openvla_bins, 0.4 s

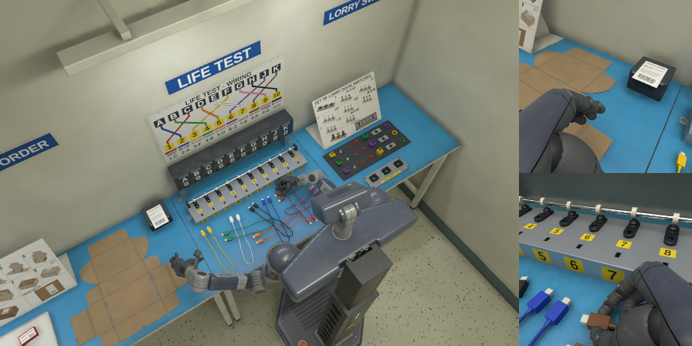R 103 104 2119, -47 76 45, -61 -65 45, 3, tips 15 34 124, 16 60 125, 6 44 67, -10 40 59, -21 39 54. L -316 376 1770, 13 -12 98, 99 10 -12, 96, tips 15 12 123, 21 -106 124, 4 -106 125, -13 -107 122, -28 -104 102. Base. Camera 1855, -5 -54 -84

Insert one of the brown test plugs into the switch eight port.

127 116 109 137 136 129 0 128 128 128 128 128 128 128 128 126 128 129 126 128 129 126 128 128 128 128 128 128 255 128 128 128 128 128 128 128 128 128 128 128 128 128 128 128 128 128 128
